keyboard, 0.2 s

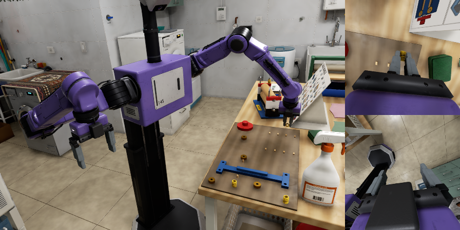R -261 391 609, 0 100 0, -68 0 -73, 94. L 543 601 1105, 13 96 26, 90 0 -44, 16. Base. Camera 661, -4 42 91, 100 9 0

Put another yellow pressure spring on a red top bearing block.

L> a14 r2 s10 k7 j3 x6
